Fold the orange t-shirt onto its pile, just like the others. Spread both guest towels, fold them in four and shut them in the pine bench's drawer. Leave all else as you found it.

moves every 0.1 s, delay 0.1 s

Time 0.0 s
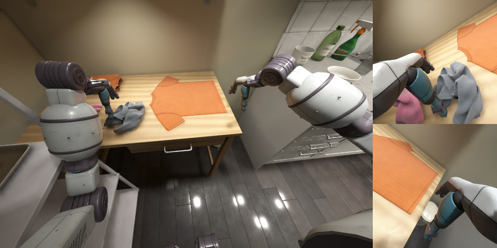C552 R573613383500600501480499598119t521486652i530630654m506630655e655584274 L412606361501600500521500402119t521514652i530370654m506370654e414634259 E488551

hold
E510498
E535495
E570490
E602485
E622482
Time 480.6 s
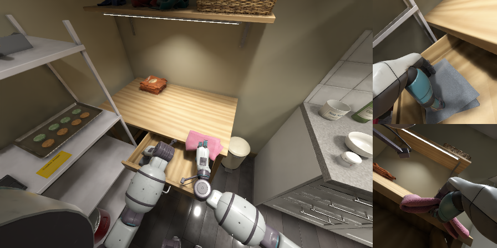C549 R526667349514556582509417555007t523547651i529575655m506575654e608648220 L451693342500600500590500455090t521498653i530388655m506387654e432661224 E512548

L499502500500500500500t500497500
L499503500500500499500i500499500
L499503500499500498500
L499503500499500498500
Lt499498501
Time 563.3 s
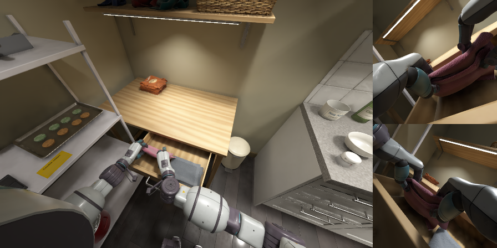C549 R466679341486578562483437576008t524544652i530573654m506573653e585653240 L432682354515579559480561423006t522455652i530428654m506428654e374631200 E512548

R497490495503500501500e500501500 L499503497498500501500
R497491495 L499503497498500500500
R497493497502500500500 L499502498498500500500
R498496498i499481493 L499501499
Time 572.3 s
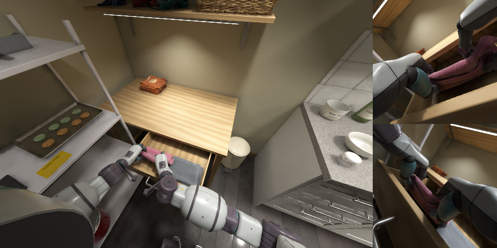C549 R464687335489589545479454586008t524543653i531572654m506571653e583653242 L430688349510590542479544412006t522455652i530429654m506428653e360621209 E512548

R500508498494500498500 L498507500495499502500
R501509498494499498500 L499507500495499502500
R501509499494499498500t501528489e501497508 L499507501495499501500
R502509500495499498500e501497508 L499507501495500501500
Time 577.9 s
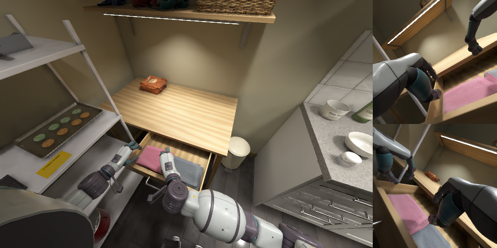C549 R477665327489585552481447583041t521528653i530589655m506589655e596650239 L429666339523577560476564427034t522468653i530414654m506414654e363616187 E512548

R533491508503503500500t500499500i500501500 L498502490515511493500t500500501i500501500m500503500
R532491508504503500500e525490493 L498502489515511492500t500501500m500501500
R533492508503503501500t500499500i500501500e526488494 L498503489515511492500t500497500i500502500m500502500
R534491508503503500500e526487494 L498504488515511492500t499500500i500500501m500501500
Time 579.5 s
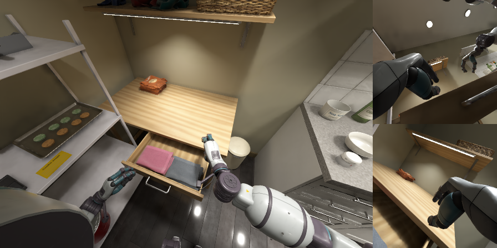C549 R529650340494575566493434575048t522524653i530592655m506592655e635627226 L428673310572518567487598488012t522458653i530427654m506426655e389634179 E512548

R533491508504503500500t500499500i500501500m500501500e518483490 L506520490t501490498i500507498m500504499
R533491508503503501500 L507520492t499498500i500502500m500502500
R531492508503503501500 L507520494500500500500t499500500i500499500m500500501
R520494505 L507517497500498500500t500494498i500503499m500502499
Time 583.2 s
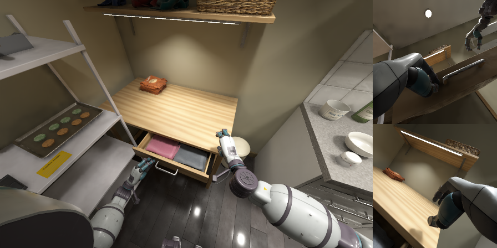C549 R548644345497571571497429571050t521523653i530593655m505593655e645618220 L447692338559517579490599486000t521450652i530434654m506440651e411652199 E512548

L511501526i500502500
L510501526
L510501526500499501500
L510501525i500501499
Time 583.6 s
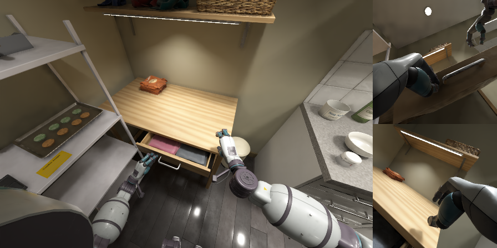C549 R548644345497571571497429571050t521523653i530593655m505593655e645618220 L450692345558517580490599486000t521451652i530435655m506441651e414655206 E512548

L510501524500499500500
L509501523500499500500
L509501522500498500500
L509501521
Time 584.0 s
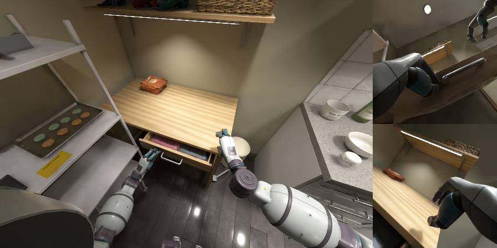C549 R548644345497571571497429571050t521523653i530593655m505593655e645618220 L453692354556517581490599487000t521451652i530435654m506441651e416657212 E512548

L508501521499499500500
L507501519499499500500
L507501518
L507501517500499500500e501501515
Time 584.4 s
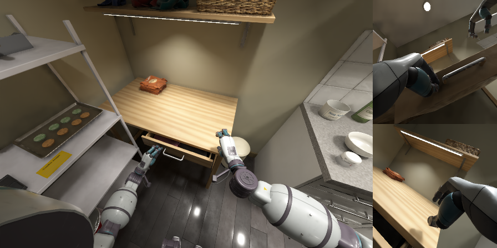C549 R548644345497571571497429571050t521523653i530593655m505593655e645618220 L456692361555517582491599486000t521451652i530435654m506440652e419658217 E512548

L507501517e498500515
L506501517500499501500t499498500e498500514
L506501516
L506501515500499500500
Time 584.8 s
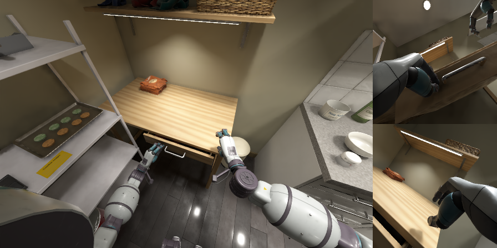C549 R548644345497571571497429571050t521523653i530593655m505593655e645618220 L458692366553517583491599486000t521451652i530435654m506440652e419658222 E512548

L506501515500499500500
L506500515m500496502
L505500514500499500500
L504501512
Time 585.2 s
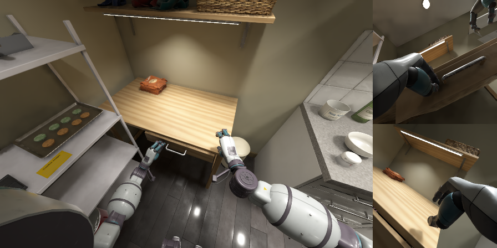C549 R548644345497571571497429571050t521523653i530593655m505593655e645618220 L460692370553517583491599486000t521450652i530435654m506440652e420659225 E512548

hold
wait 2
L502500505
L502500506
L503500508
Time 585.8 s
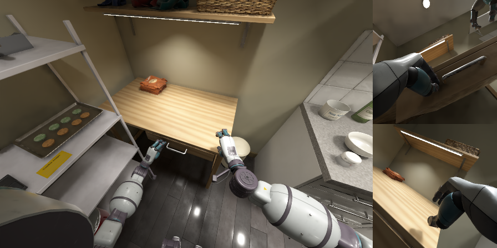C549 R548644345497571571497429571050t521523653i530593655m505593655e645618220 L461692372552517584491599486000t521450652i530435654m506440652e421659227 E512548

L504500510
L504500511
L504501511
L504501511
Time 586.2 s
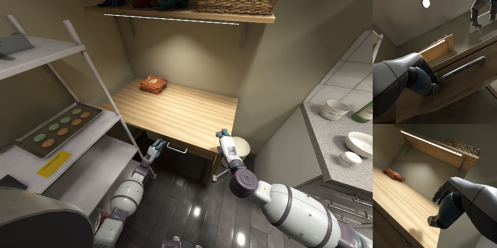C549 R548644345497571571497429571050t521523653i530593655m505593655e645618220 L461692374552516584491599486000t521450652i530435654m506440652e422659229 E512548

L504500511
L503500509499499501500
L503500508
L502501506
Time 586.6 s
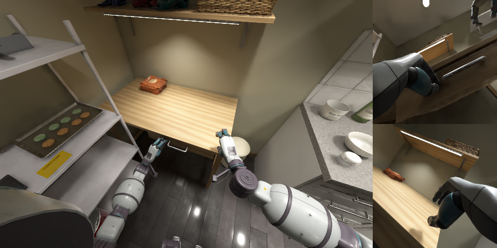C549 R548644345497571571497429571050t521523653i530593655m505593655e645618220 L462692376552517584491599486000t521450653i530436654m506440652e423659231 E512548

L502501506500500500500
hold
hold
L502501507
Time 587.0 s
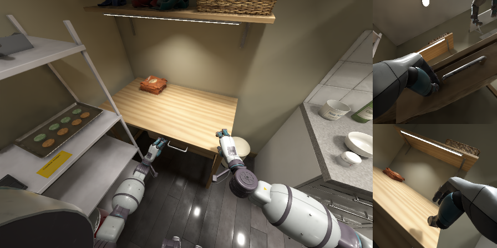C548 R548644345497571571497429571050t521523653i530593655m505593655e645618221 L462692377552517584491599486000t521450653i530436654m506440652e423659231 E512548

L502501508
L503501508
L503501509
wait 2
L500501502
L497501495
L494501488t499500499i500499500m500495502
L492501483t499502500i500498500m500495501
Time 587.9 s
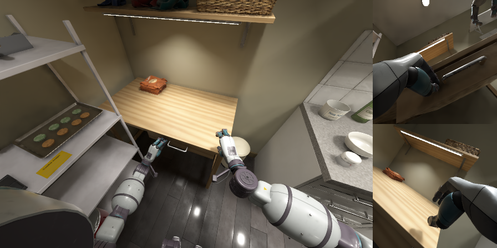C549 R548644345497571571497429571050t521523653i530593655m505593655e645618220 L462692375552517584491598485000t520450653i530435654m506438653e422659229 E512548

L491500481t499506501i500494501m500493501
L492499483t500504501i500496501m500495501
L493499484t501506501i500494501m500494501
L493499485500500500500t501502500i500498500m500498500
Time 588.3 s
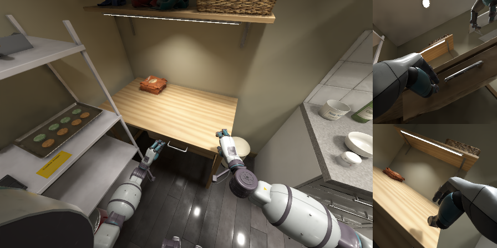C549 R548644345497571571497429571050t521523653i530593655m505593655e645618220 L458692369551518584491598485003t519454653i530430655m506431654e420658223 E512548

L493499484499500501500t501504500i500496500m500496500
L493499484t501500500i500499500m500499500
L493498485t501504500i500496500m500496500
L492498485499500500500t501501500i500499500m500499500
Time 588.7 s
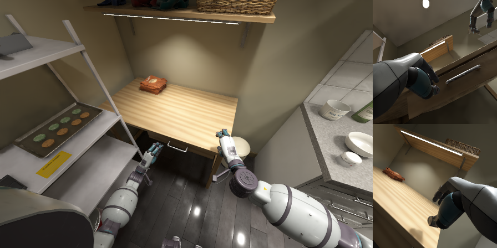C549 R548644345497571571497429571050t521523653i530593655m505593655e645618220 L456692362551519584490598484011t520458653i530427655m506427655e417657216 E512548

L492498486t501504500i500496500m500495500
L493498485t500501500i500499500m500499500
L493497486500500501500t500504500i500496500m500496500
L493497486499500501500t500501500i500499500m500499500
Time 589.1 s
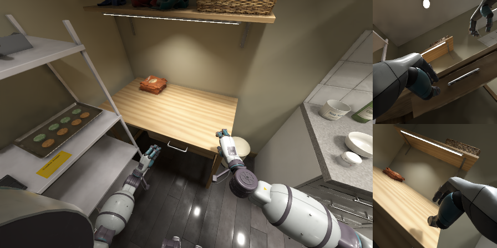C549 R548644344497571571497429571050t521523653i530593655m505593655e645618220 L453691356551520584490598483017t521461653i530424655m506423655e415656210 E512548

L493496487t500504500i500496500m500496500
L493497486499500500500t500501500i500499500m500499500
L493496486t500504500i500496500m500496500e497496486
L493496486499501501500t500501500i500499500m500499500e496495486
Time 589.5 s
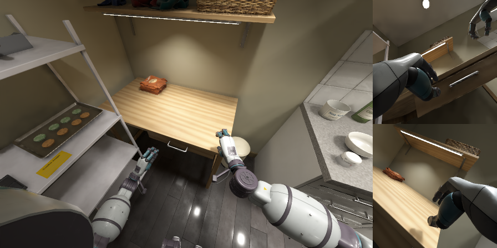C549 R548644344497571571497429571050t521523653i530593655m505593655e645618220 L450690351551522583489598482023t521464653i530420655m506420655e412654204 E512548

L494495487t500504500i500496500m500496500e495495486
L493495488499500501500t500501500i500499500m500499500e494494487
L494496488t500504500i500496500m500496500e494495487
L494495489t500507500i500494500m500494500e495495489
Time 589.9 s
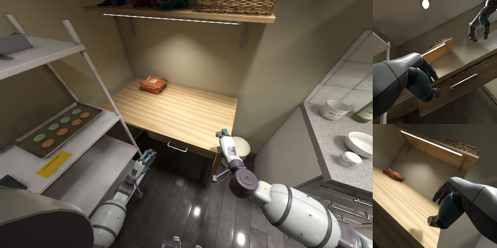C549 R548644344497571571497429571050t521523653i530593655m505593655e645618220 L447688345551524583487597480029t521467653i530417655m506417655e410651198 E512548

L496499492499500500500t500510500i500490500m500491500
Lt501511500i500489500m500489500
Lt501510500i500490500m500490500
hold
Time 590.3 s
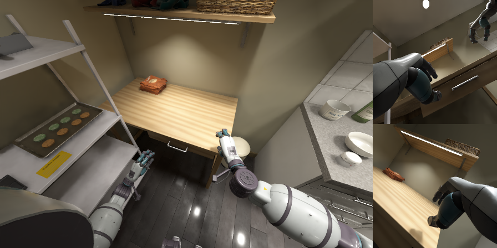C549 R548644345497571571497429571050t521523653i530593655m505593655e645618220 L445687342551524583487597480044t521474653i530410655m506410655e408650195 E512548

hold
Lt500501500
hold
hold
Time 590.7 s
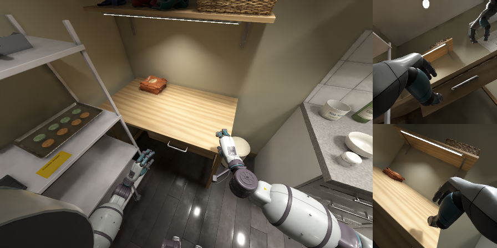C549 R548644344497571571497429571050t521523653i530593655m505593655e645618220 L445687342551524583487597479060t522482653i530402655m506402655e408650195 E512548

hold
hold
hold
hold
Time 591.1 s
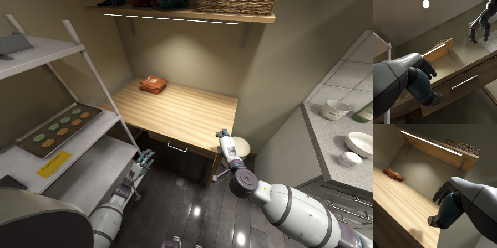C549 R548644344497571571497429571050t521523653i530593655m505593655e645618220 L445687342551524583487597479060t522482653i530402655m506402655e408650195 E512548

hold
hold
hold
hold
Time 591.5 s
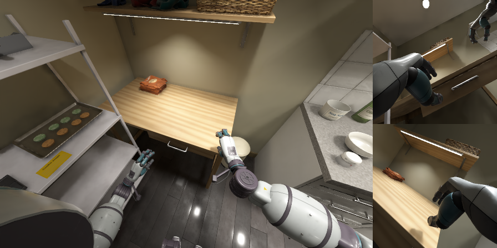C549 R548644344497571571497429571050t521523653i530593655m505593655e645618220 L445687342551524583487597479060t522482653i530402655m506402655e408650195 E512548

done
